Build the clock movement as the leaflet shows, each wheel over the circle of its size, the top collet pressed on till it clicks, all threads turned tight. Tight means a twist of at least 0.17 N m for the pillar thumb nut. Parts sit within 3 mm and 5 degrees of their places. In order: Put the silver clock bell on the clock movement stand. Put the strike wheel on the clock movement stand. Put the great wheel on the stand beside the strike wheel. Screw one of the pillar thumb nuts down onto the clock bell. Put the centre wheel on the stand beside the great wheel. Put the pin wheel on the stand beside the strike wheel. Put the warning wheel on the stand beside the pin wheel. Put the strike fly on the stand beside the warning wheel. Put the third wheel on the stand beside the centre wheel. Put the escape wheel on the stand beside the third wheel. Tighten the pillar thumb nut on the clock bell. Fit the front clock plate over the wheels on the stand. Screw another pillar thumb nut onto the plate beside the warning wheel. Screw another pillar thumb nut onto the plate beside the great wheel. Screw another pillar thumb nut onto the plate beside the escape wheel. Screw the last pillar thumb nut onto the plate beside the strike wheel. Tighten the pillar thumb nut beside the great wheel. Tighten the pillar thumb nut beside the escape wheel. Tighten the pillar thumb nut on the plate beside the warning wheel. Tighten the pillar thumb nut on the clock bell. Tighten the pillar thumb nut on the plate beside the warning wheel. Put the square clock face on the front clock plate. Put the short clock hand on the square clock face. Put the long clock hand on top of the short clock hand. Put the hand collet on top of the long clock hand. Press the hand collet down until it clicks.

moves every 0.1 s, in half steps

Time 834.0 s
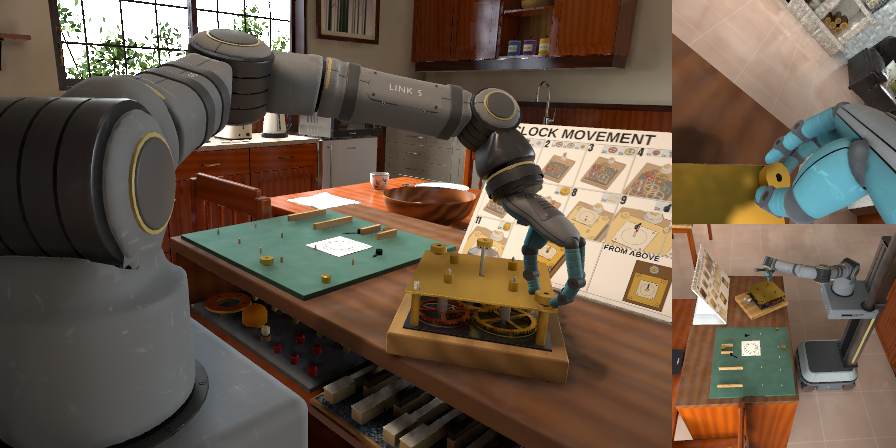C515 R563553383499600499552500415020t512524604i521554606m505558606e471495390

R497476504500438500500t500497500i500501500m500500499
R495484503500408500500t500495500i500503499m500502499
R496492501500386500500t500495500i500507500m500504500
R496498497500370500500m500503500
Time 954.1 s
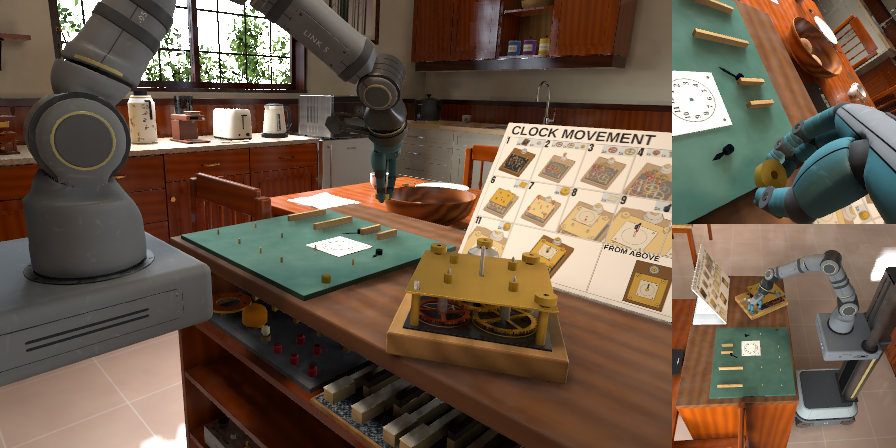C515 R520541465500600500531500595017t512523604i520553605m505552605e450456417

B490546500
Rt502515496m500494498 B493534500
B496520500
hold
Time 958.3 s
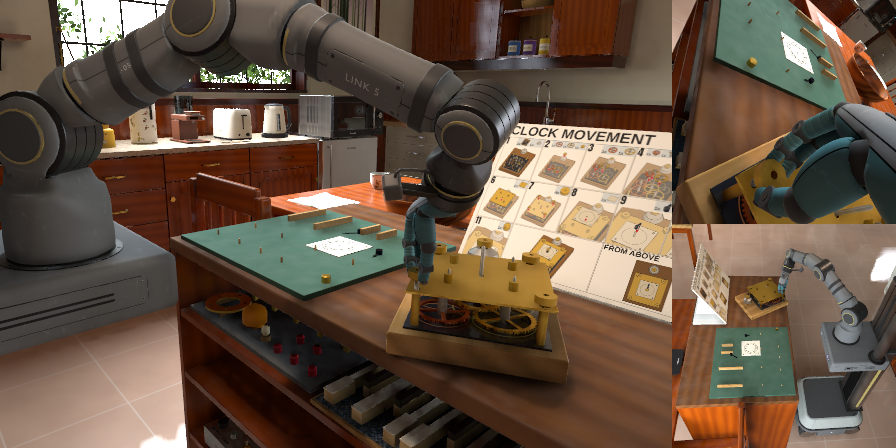C515 R527551394499600500490500599017t513523604i520553605m506552605e466481399

R500514502
R500516502
R500512500
R500508502
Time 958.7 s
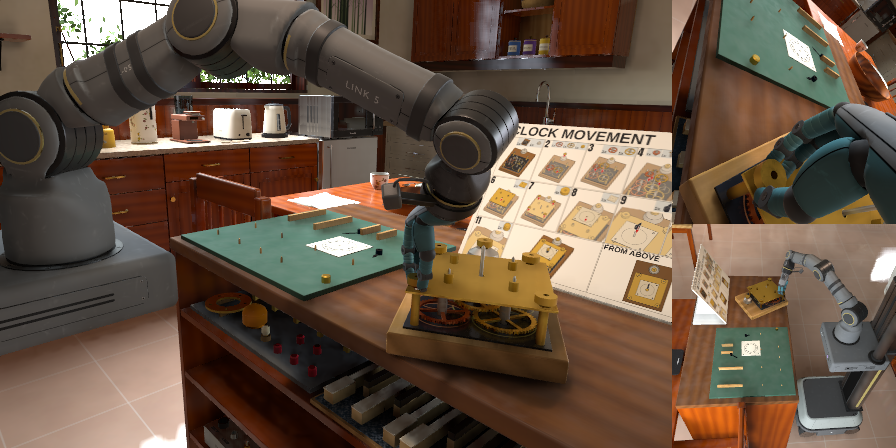C515 R527554394499600500490500599017t513523604i520553605m506551605e466482399

Ri499490496m499496498
R502504502
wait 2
R502502500500520500500
R502502500500544500500
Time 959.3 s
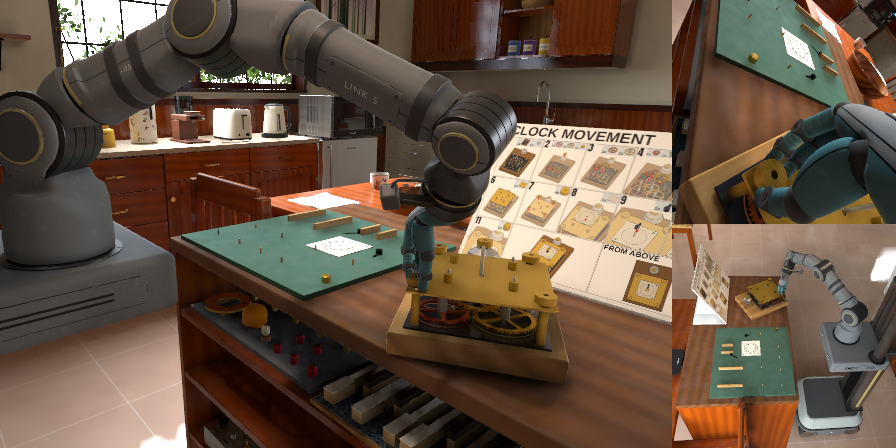C515 R527554394499600500494500600016t513523605i521552604m505551605e466482399

R502502500500570500500
R502502500500588500500
R502502500500600500500
R500502500500606500500
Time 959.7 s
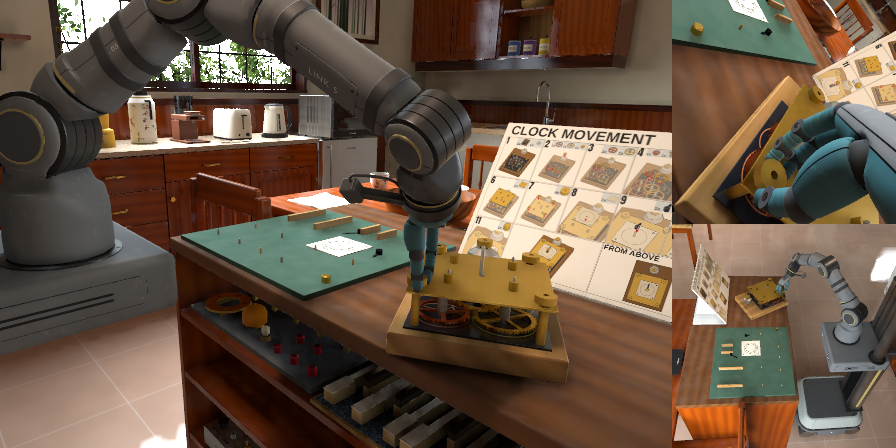C515 R527554394500600501539500592016t512523605i521552604m505551605e460473401

R500502500500608500500
R500502500500608500500e448444539
R500502502500606500500
R500502502500606500500
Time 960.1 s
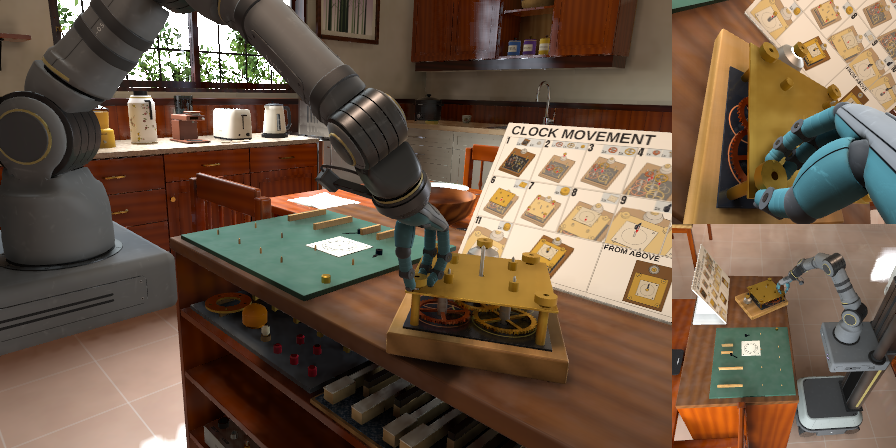C515 R527554394500600501579500561016t512523605i521552604m505551605e452463407

R500502502500608500500
R500502502500608500500
R500502502500608500500
R500504502500608500500
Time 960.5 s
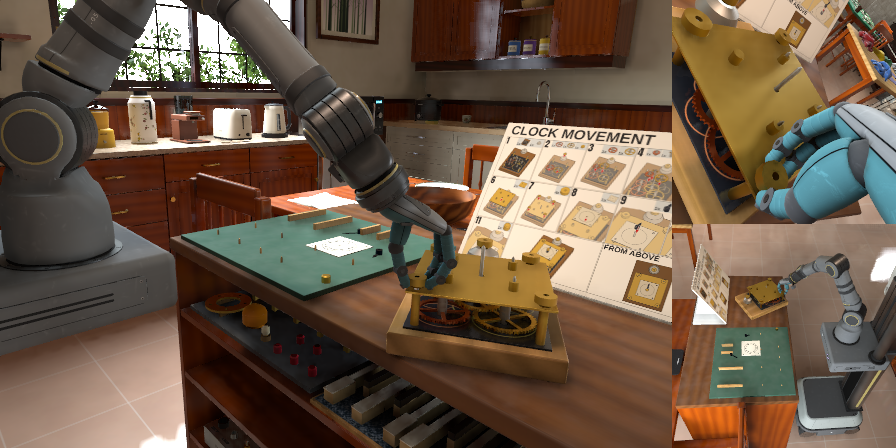C515 R527554393500600501600500508016t510523604i521552604m505551605e446458413

R498508502500608500500t505517495i498492498m500496499
R500506502500606500500
R500502502498606500500
R503498505496606497500t503516495i498493498m500493497
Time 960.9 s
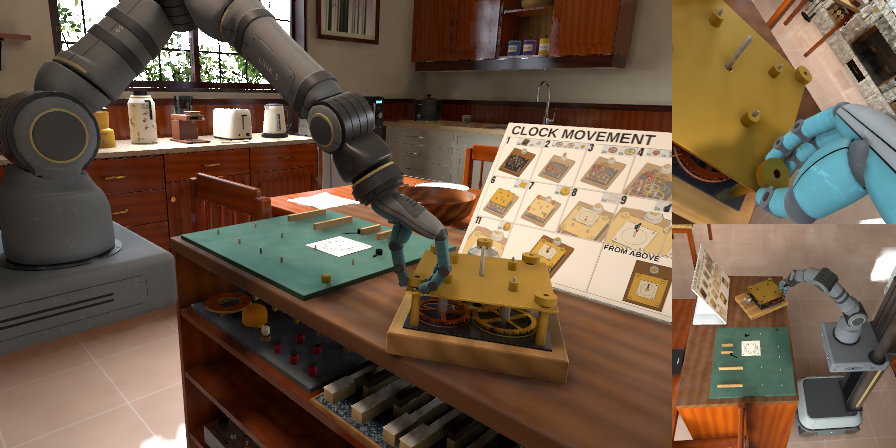C515 R526554393499600502584502446016t512524604i520553605m505551605e446465436

R503498505496608497500
R503498505496608497500e512672617
R503498505496608499500
R503500505496608499500
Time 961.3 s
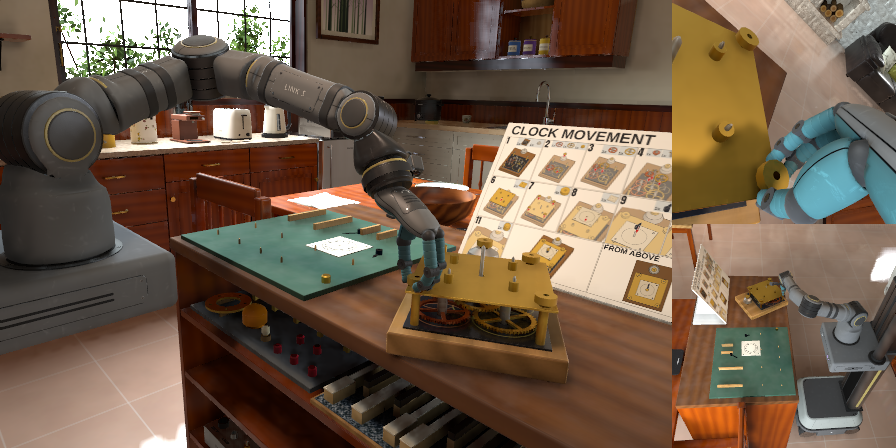C515 R526554393500600501541501409016t510524604i520553605m505552605e448490457

R503500505496608499500
R501500504498606500500
R502500502498596500500
R502500502498582500500
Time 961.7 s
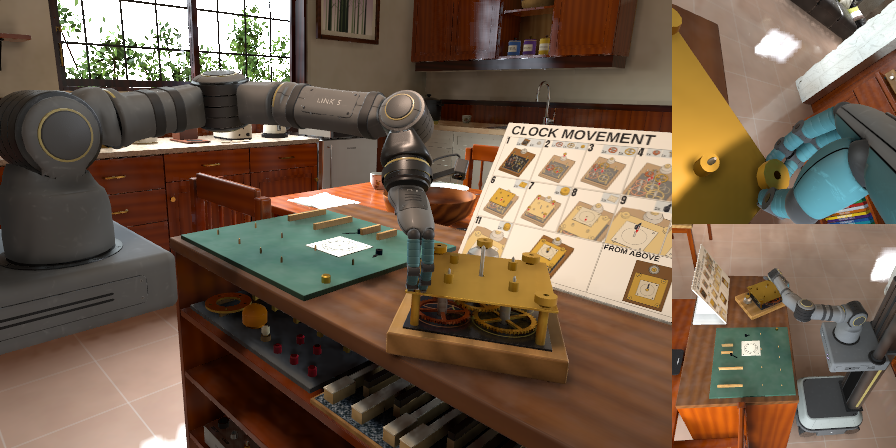C515 R526554394501600500487500401016t510524604i520553605m505552605e455502455

R502500502498556500500
hold
Rt505515496
hold
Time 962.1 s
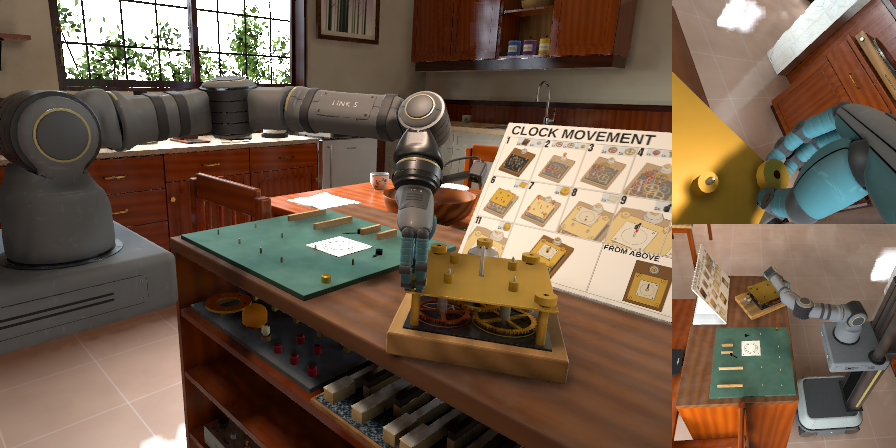C515 R526554394501600499470499405016t510524604i520553605m505552605e459505451

hold
hold
Rt502508498i500496499m500496498
R504498501502498500500t499500500i500499500m500500501
R504490501502494500500t500499500i500501500m500501500e495502503
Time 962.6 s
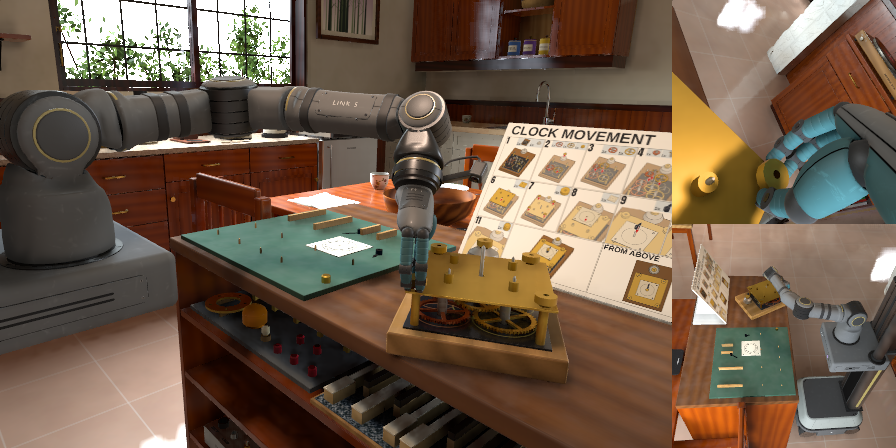C515 R526554394501600499470499405018t510523604i520554605m505553606e459505451

R504482501500486500500t500498500i500502500m500502500
R502478500500462500500t501498500i500502500m500502499
R502478500500432500500t501498500i500503500m500502500
R500484500500398500500t501496500i500505500m500506499
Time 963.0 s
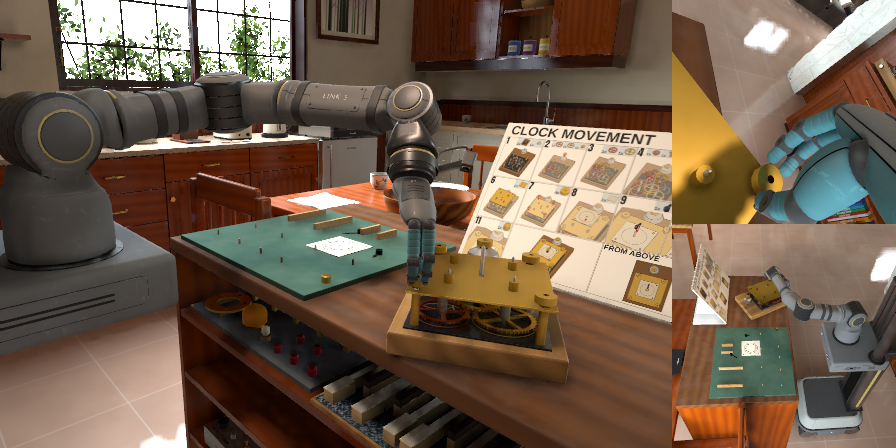C515 R527551394501600500492500400023t511521604i520557605m505556605e456503454

R500492498500372500500
R498496498498358500500t501497500m501504500e437376505
R497500495498356500500
R497502495498360500500t501499500
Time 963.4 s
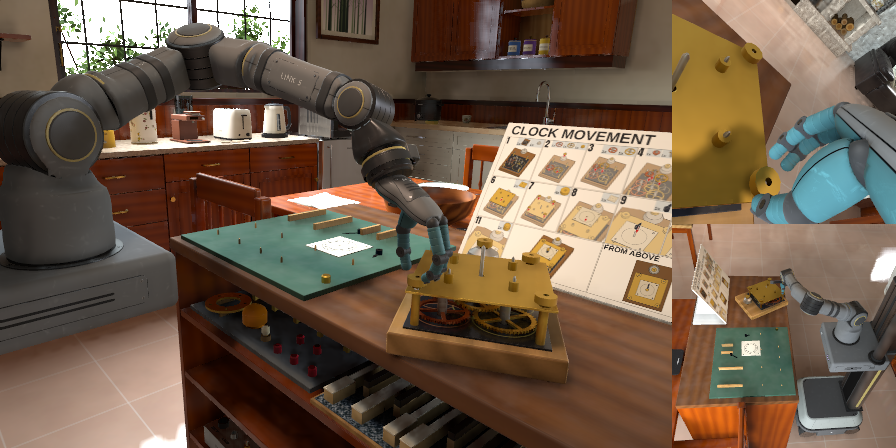C515 R527551394500600502562502422031t512518604i520561605m505561605e446486456

R497504495498366500500
R500500498498370498500
R504488501497372494500e482396292
R508478501497372492500
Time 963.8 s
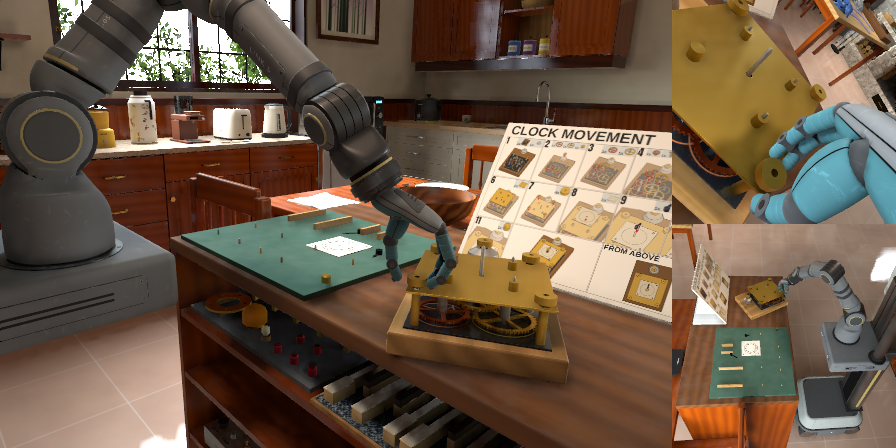C515 R526553394498600502596503472031t512518604i520561605m506561605e444459426

R510478501499366492500
R510486501501356494500
R508492499503350494500
R502498498503346496500
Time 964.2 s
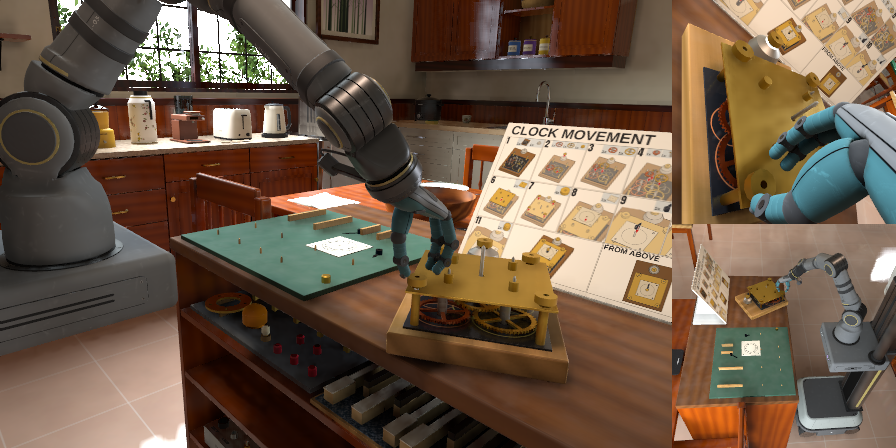C515 R527550394501600500584499554031t512518604i520561605m506561605e448460411

R498500498502346498500
R496502497502348500500
R496506497502362502500
R496512497502384502500
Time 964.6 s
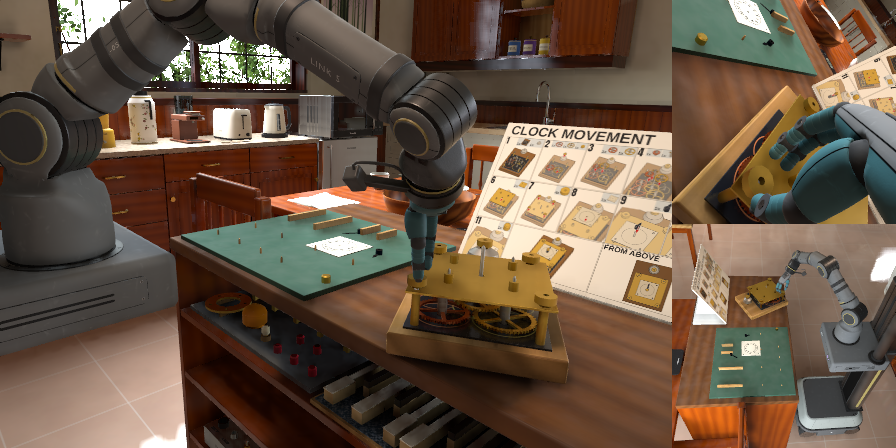C515 R527550394501600501519499598031t512518604i520561605m506561605e460472402

R496520499500418502500
R498524502500450502500
R498520502500476500500
R500510502500490500500
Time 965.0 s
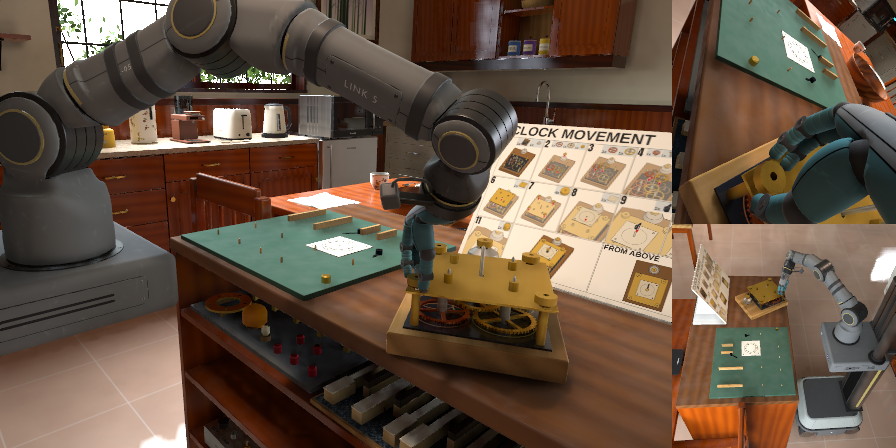C515 R527553394500600501490499599031t512518604i520561605m506561605e466482399

hold
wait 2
Rt500502500i500497500m500497500
R500500500500502500500t500505500i500495500m500495500
Rm500495500
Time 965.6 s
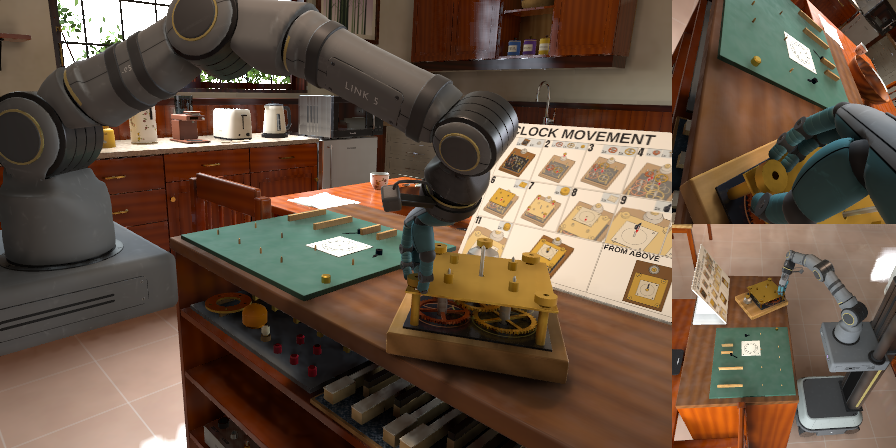C515 R527554394500600501489499599027t513519604i520559605m506559605e466482399

R500500500500506500500t500504500i500495500m500495500
R500500502500524500500t500504500i500495500m500495500e492482511
R500500502500544500500i500495500m500495500
R500500502500570500500t500499500i499500500m500497500
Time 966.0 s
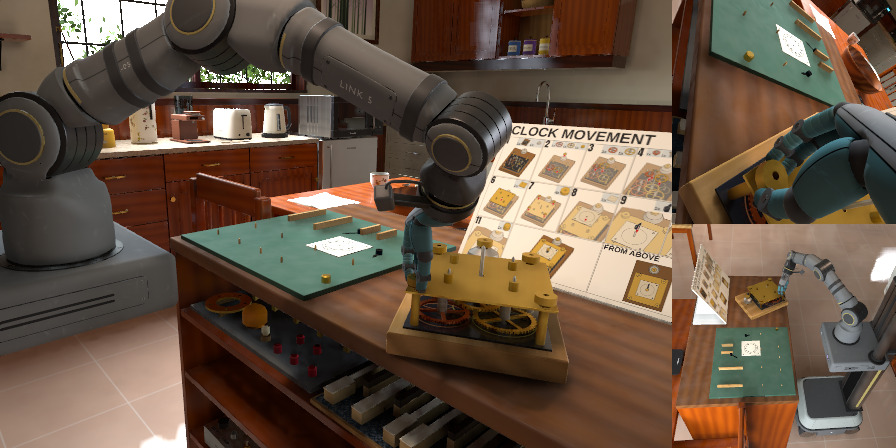C515 R527554394500600501499499600019t512522605i521554606m506553606e465480400

R500498500500588500500t501506499i499497499m500498499
R498498502500600500500t502512497i499495498m499496498
R498498502500604500500t502510498i499496499m500498499
R497498504500606500500t503511497i499496498m500497498
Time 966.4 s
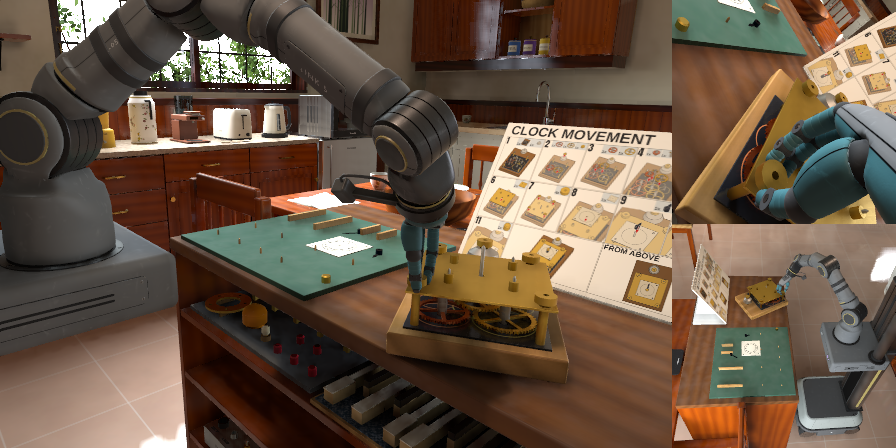C515 R527554394500600501547499588017t511523604i520553605m505552605e458469404

R497498504500606500500t504512497i499495499
R497498504500606500500t504514496i499494498m500496498e448450541
R497498506500606500500t505515495m499495498
R499498506500606500500t505516495i499493498
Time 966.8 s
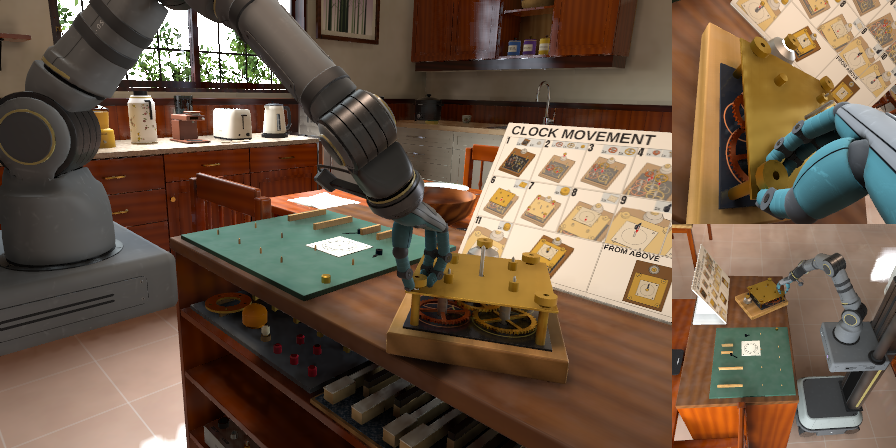C515 R527554394501600501588499548017t510524604i520553605m506552605e450461409

R499498508500606500500
R499498508500606500500m500494498
R499500508500606502500
R501504508500606502500
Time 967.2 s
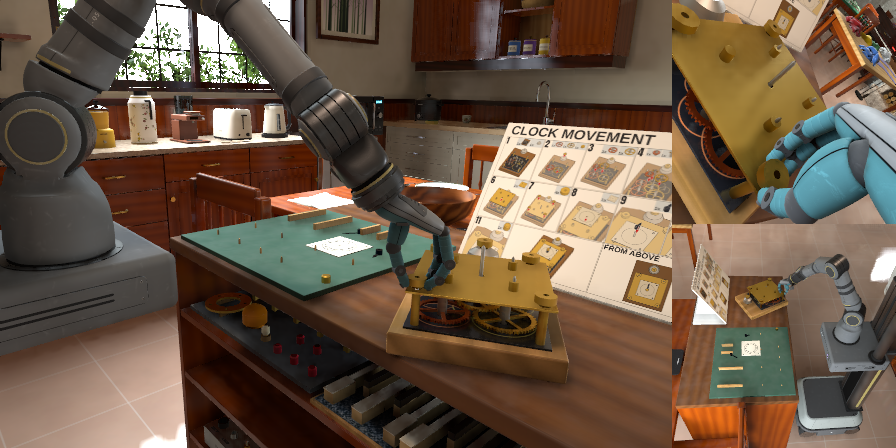C515 R526554393500600501600500491016t511525604i520554605m505553605e444458417

R501502508500604500500t505513496i499491497m500493497e506580693
R505498509498604498500e507630715
R505496511496604497500t503513496i499492498
R507494511494606499500
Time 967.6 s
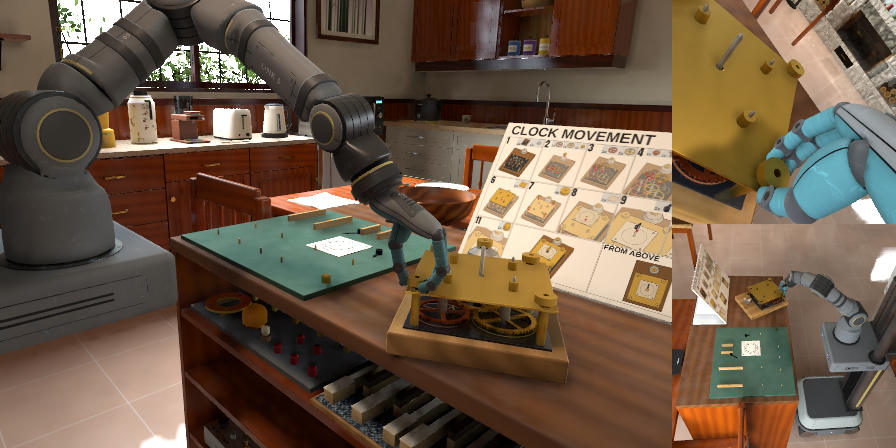C515 R526554393500600502579501439016t511525604i520554605m505552604e446472446

R507494511496606499500
R507496509496606499500
R507498509496606499500
R507498509496606501500
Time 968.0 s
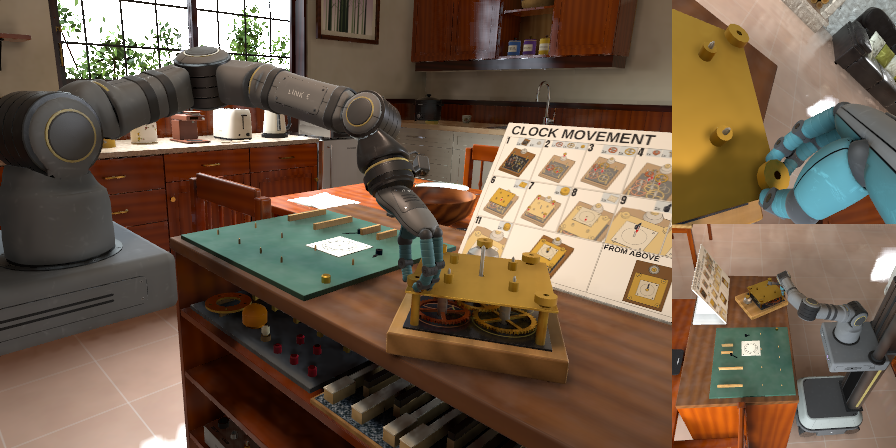C515 R526554394501600500533500406016t509525603i520554605m505554605e448496459

R507498507498606502500
R505498507498596502500t507513496e561552452
R505498505498582502500
R505498505498554502500
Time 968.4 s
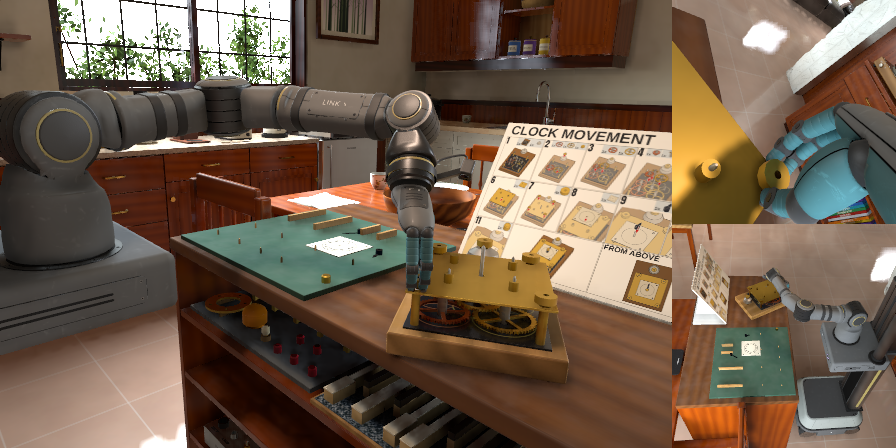C515 R526554394501600499480499402016t509526603i520554605m505554605e457505453

R505498505
hold
hold
hold
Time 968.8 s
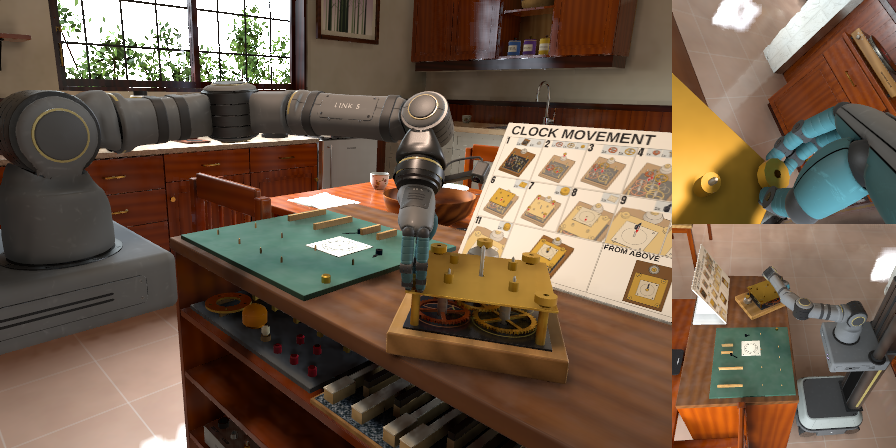C515 R526554394500600498468498405016t510526603i520555606m505554605e459506450

hold
R502500500500500500500
hold
hold
hold
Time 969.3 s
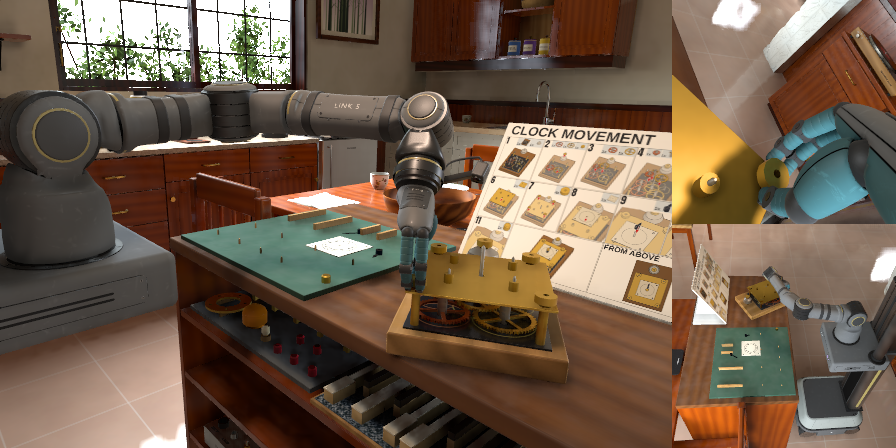C515 R526554394501600498467499406016t511525603i520555606m505553605e459506450

R502500500500500500500
Rt506513496i498491497
hold
R502500500
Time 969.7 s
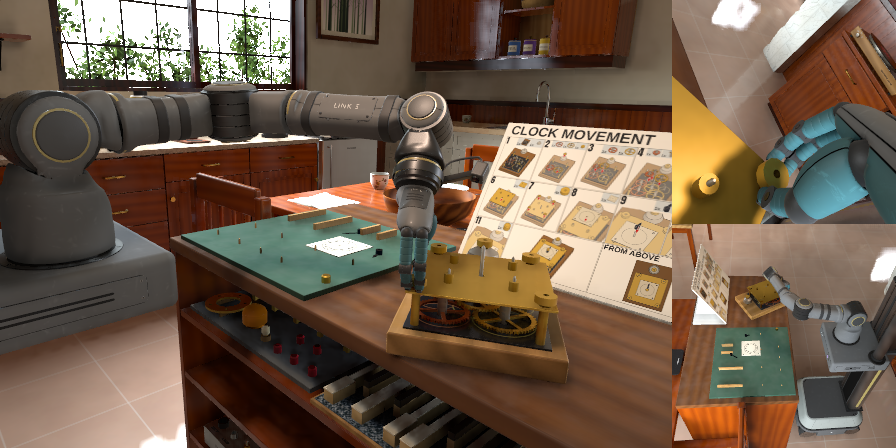C515 R526554394501600498467499406016t511525604i519554605m505553605e459506451

hold
R504498503t503507498i500496499m500497499
R507498505502498502500t499500500i501500500m500501500
R509492505502494502500t500499500i500501500
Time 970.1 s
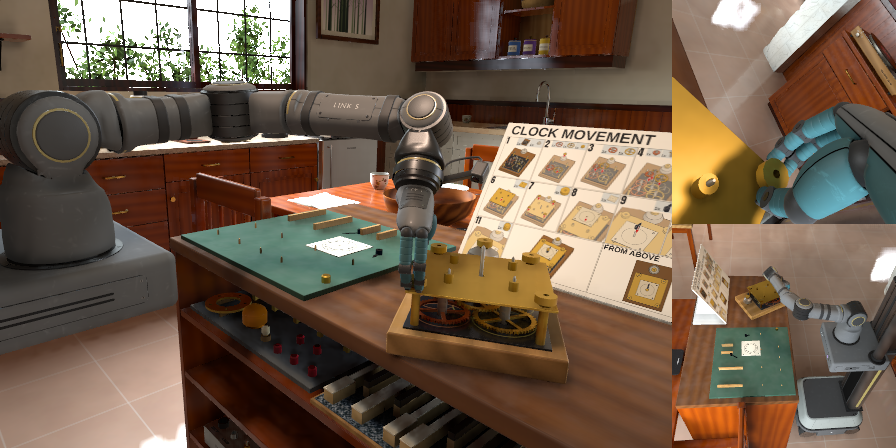C515 R526554394501600498467499406018t512524604i520555605m505553605e459506451

R507484505502490502500t500498500i500501500m500502500
R505478505500474502500t500498500i499501500m500501500
R503476505500450502500t500497500i500502500m500501499
R501482504500420502500t501496500i500504499m500504499
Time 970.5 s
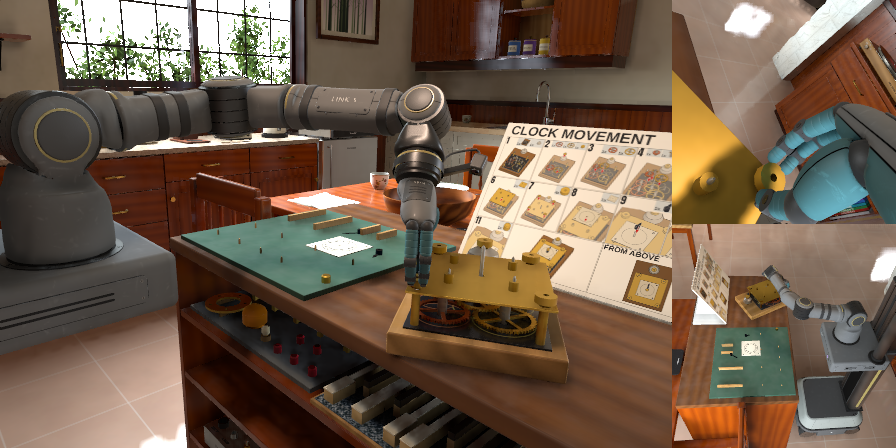C515 R527551394501600499477499403023t511522604i519558606m505558606e458504452

R499488504500394502500t501496501m500504499e434450551
R498496502498376500500i500503500
R496498499498368500500m500501500
R496500497498366498500
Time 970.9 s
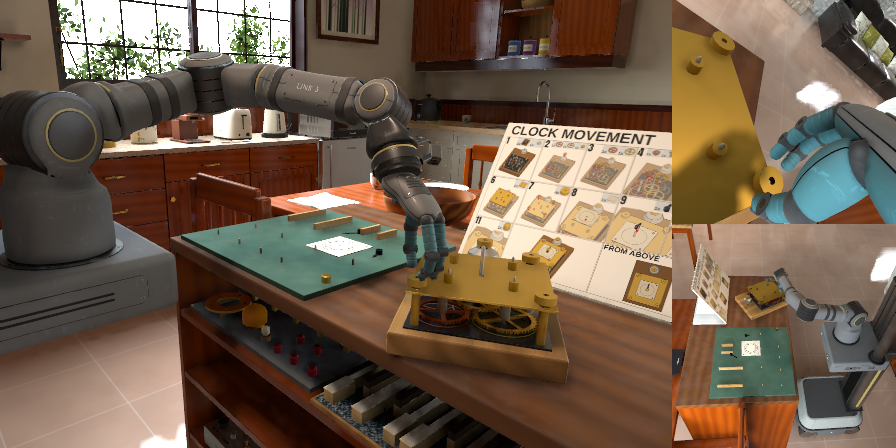C515 R527550395501600501538500408031t512518605i520561605m505561605e448493458

R495504495498368500500
R495506495498370500500
R496502497496374497500e483334288
R502490500495376495500
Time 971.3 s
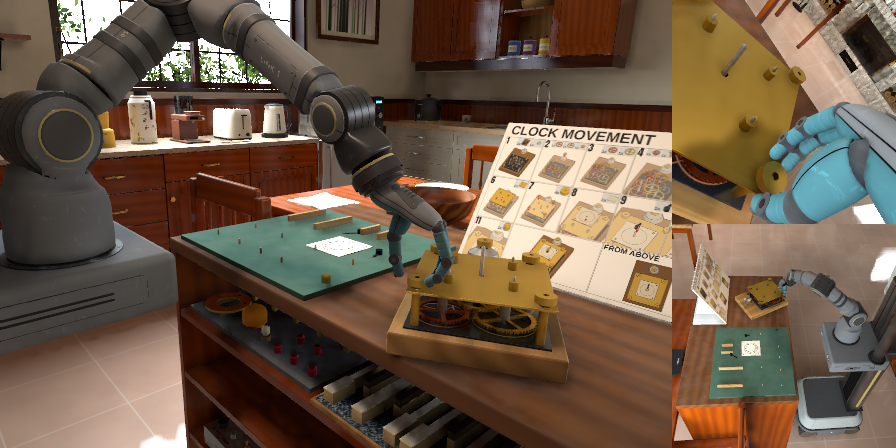C515 R526553395499600502589502455031t512518605i520562605m505561605e444464437

R506480501495372493500
R508480499497368492500
R508486499501362494500
R506492497503360494500
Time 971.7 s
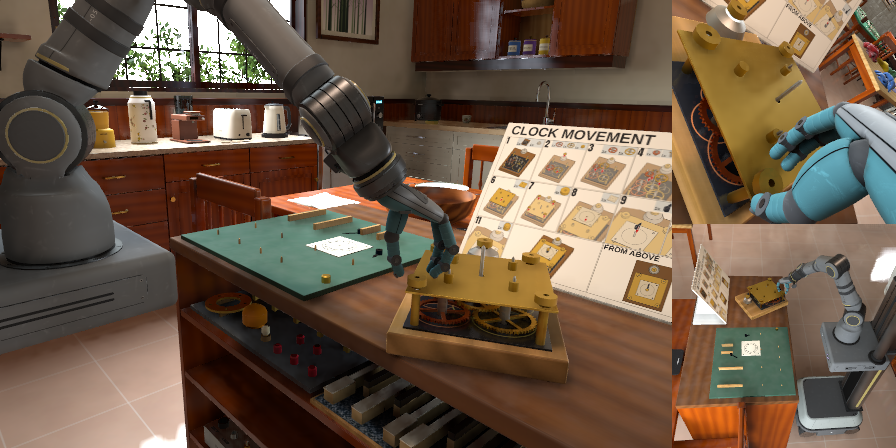C515 R526550395501600499597499522031t512518605i520562605m505561605e445457414

R503496496502360498500
R501500496502362500500
R499502496502362500500
R499504496502366500500
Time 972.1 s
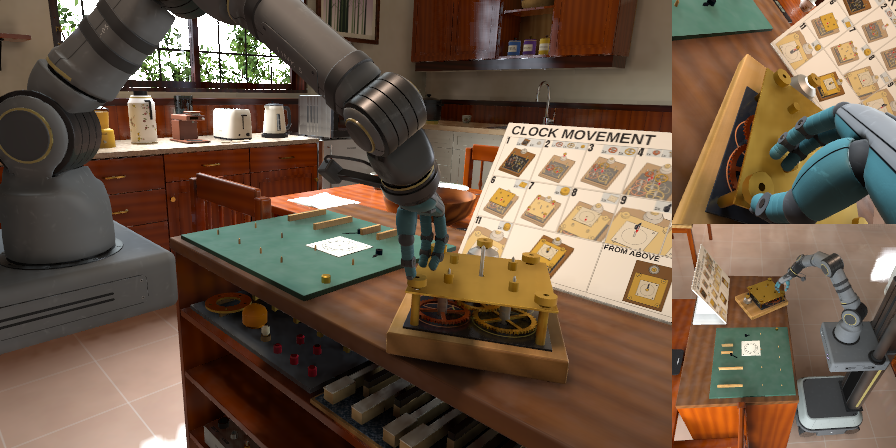C515 R527550395502600501555499583031t512518605i520562605m505561605e455466406

R499508496502378500500
R498512498500398502500e556584475
R498520500500428502500
R498524502500456502500
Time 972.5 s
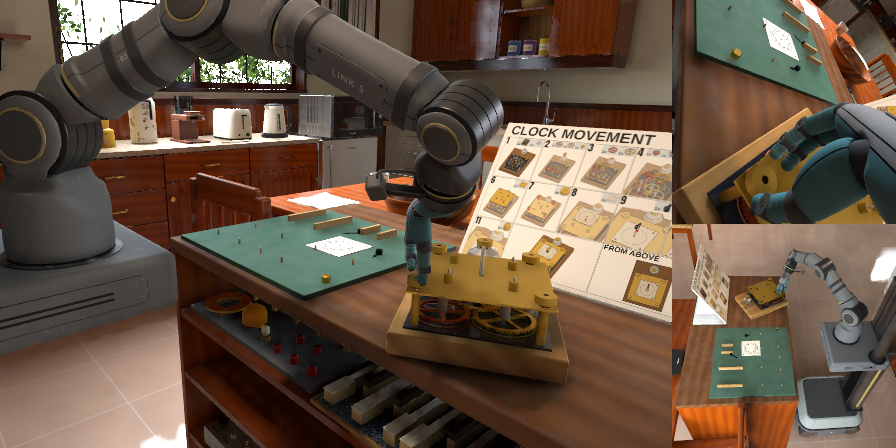C515 R527552394501600502498498600031t512518605i520562605m505561605e465479401

R500518502
hold
hold
hold
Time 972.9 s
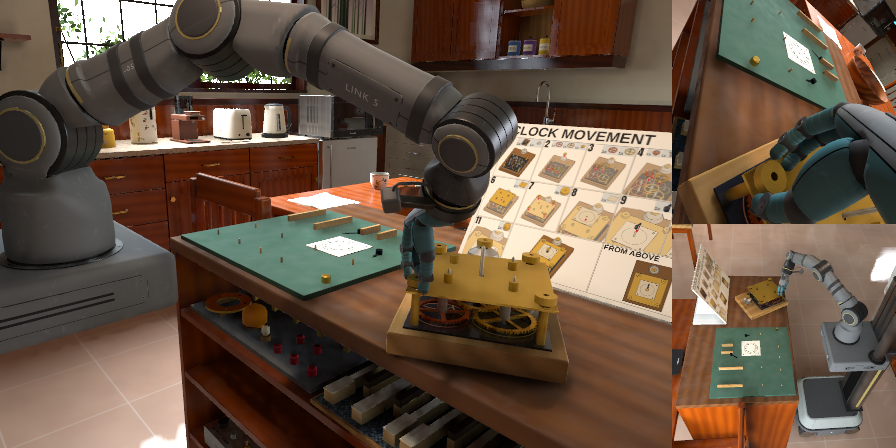C515 R527554394500600502489498599031t512518605i520562605m505561605e467482400

Rt501502500i500499500
Rt501506500i500495500m500496500
R500500500500502500500
Rt500501500i500494500m500496501
R500500502500506500500i500494500m500496501
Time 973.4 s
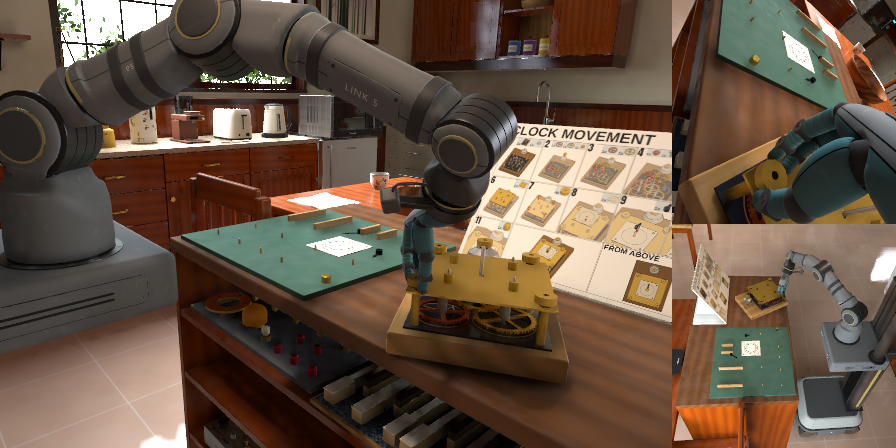C515 R527554394500600502490498599024t513521605i520556606m505557605e467482400

R500500502500524500500i500494500m500495500
R500500502500544500500i500496500m500494500
R500498500500570500500i500500499m500494499
R500498500500588500500m500494500
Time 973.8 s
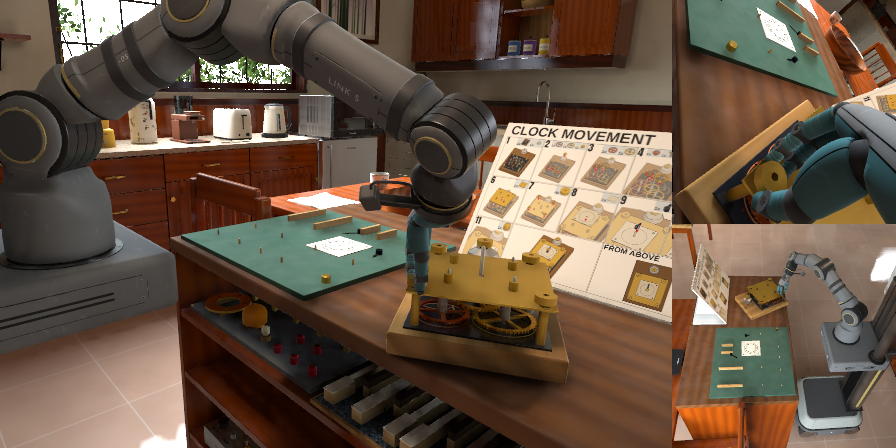C515 R527554394501600502515498599020t512520605i520553605m505551605e464478401

R500498500500600500500m500494500
R500498500500604500500t501505499i500499500m500499499
R498500500500606500500t502511497i500496499m500497497e446438539
R498500500500606500500t503517495i499493498m500495496
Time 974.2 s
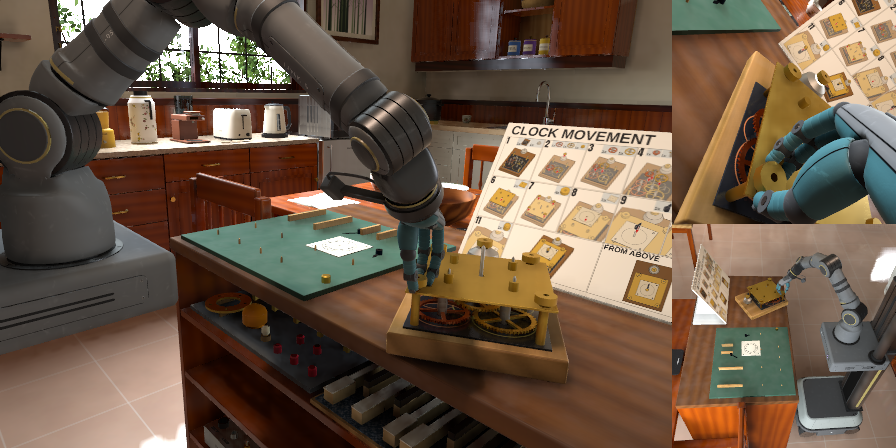C515 R527554394502600501565498576018t511521604i520552605m505550605e456467405

R498500502500606500500t503519495i499492498m500493496
R497498504500606500500i499493498
R497498504500606500500t504517496m499492497
R499498506500606500500
